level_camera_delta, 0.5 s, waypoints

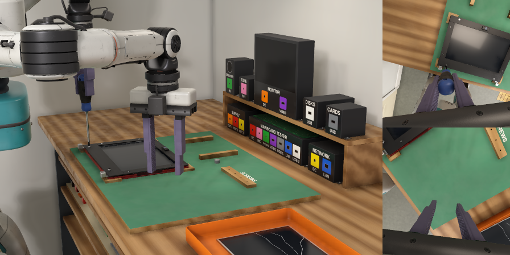R -60 391 1164, 0 100 0, 95 0 -30, 50. L -292 301 1559, 0 100 0, 73 0 -69, 31. Base. Camera 489, 0 25 97, 100 2 0

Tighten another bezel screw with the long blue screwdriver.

R500500500 L499503503501627500469 B500500500
